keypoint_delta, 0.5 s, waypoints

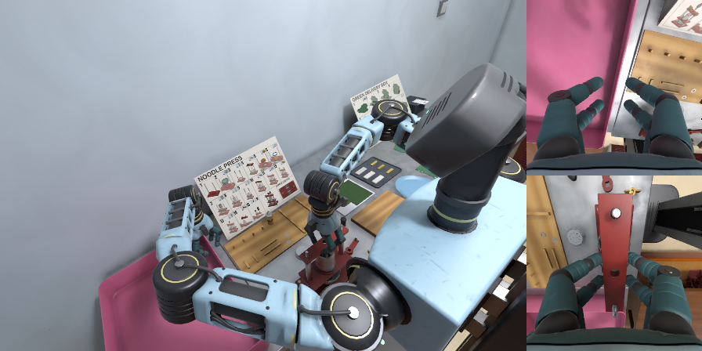R 73 630 458, 1 100 0, 58 -1 -81, 28, tips 18 -21 130, 19 23 131, -19 23 131, -19 -22 131. L -305 657 515, 0 100 0, 71 0 71, 28, tips 18 22 131, 19 -22 131, -19 -23 131, -19 23 131. Base. Camera 832, -11 61 79, 98 17 0

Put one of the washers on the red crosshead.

R499472500493500513511500487t500492501i500507500m500508500r500492500 L500500502504500500497500494t500500500i500500500m500500500r500500500 B500500500
